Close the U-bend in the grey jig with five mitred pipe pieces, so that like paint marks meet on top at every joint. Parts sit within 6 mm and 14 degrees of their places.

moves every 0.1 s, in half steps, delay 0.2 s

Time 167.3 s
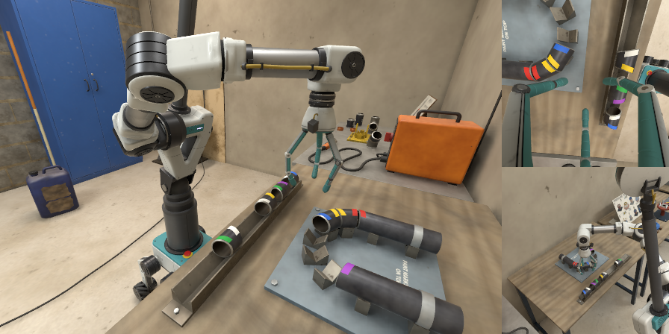C523 R537567395501600500439501579081t500453700i541524700m460524699e452497366

R462508649501454502500e528486534
R468518627500460500500
R476528599500466500500
R484530562500476500500
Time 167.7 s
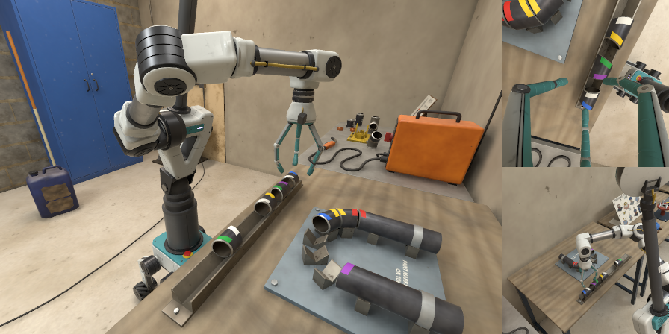C523 R531568419500600499421500562081t500453700i541524700m460524699e456494371

R491524531
R497512514
hold
hold
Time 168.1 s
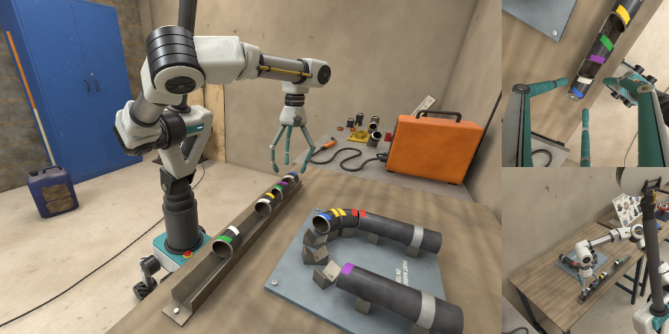C523 R529573427500600499415501553081t500453700i541524700m460524699e458494373

hold
R499510503
R499524503
R499540503
R501548502t500502500i498499500m501499500
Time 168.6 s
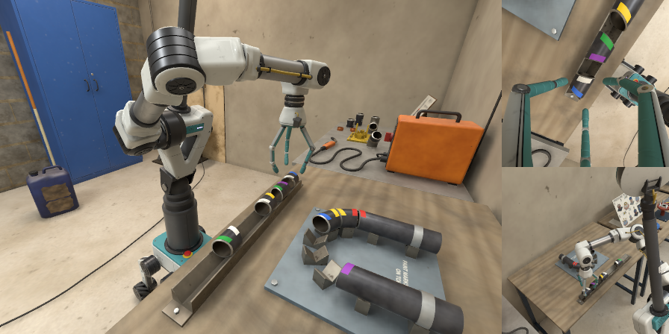C523 R529574427500600500415500553081t500453700i541524700m460524699e458495373

R499546503t500505499i494497499m506496499
R499540503t500502500i498499500m502499500
R499526503t500506500i495497500m505497500
R499516503t500510501i492495501m508496501
